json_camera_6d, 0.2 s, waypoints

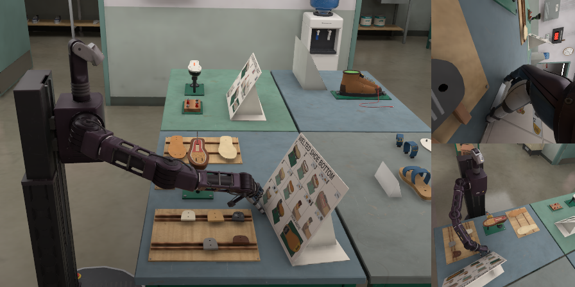R 161 228 1837, 55 71 44, -18 -41 89, 54, tips 13 -7 104, 12 85 105, 5 36 62, -9 34 55, -18 33 50. Base. Camera 970, 2 -91 -41
{"arm": {"position": [0.161, 0.228, 1.837], "rotation": [-0.818, 0.566, 0.098, -0.178, -0.412, 0.893], "gripper": 0.054, "thumb": [0.013, -0.007, 0.104], "index": [0.012, 0.085, 0.105], "middle": [0.005, 0.036, 0.062], "ring": [-0.009, 0.034, 0.055], "little": [-0.018, 0.033, 0.050]}, "base": [0.000, 0.000, 0.000]}

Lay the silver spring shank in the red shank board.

{"arm": {"position": [0.163, 0.230, 1.838], "rotation": [-0.818, 0.567, 0.099, -0.177, -0.411, 0.894], "gripper": 0.054, "thumb": [0.013, -0.007, 0.105], "index": [0.013, 0.085, 0.105], "middle": [0.005, 0.036, 0.062], "ring": [-0.009, 0.034, 0.055], "little": [-0.018, 0.033, 0.050]}, "base": [0.000, 0.000, 0.000]}
